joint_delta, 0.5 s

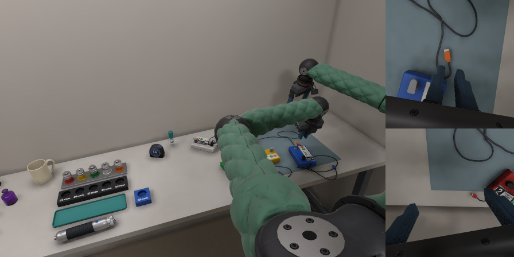R joints 64 39 -56 70 60 -85 7, 1008 -394 160, 24 2 -97, -26 96 -5, 102. L joints 77 -7 -96 64 62 -73 -109, 845 -336 68, 32 -4 -95, -11 -99 0, 16. Torso joints 737. Camera -66 406 845, 82 -18 -54, -26 -96 -8

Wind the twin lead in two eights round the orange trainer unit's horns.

R500500500501500499501500 L469462497405542494491500
